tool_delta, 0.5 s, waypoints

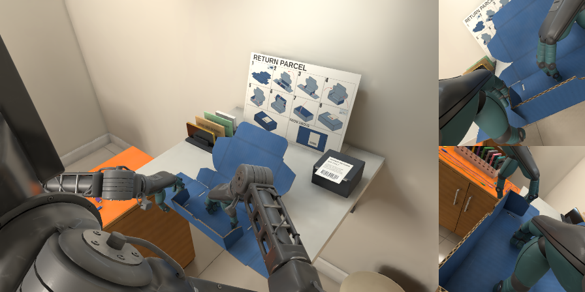R -43 689 606, 0 100 1, -72 -1 70, 74, tips 18 1 124, 22 91 125, 5 88 124, -12 91 122. L -190 670 665, 13 98 16, -58 21 -79, 48, tips 16 -15 124, 21 -78 125, 4 -79 125, -12 -79 122. Base. Camera 1525, -4 58 81, 100 8 0

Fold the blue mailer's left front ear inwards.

R503495520501500500485t497505501i499499500m500501501r500500500 L538499490480498491472t500480497i500511499m500506499r500506500 B500500500
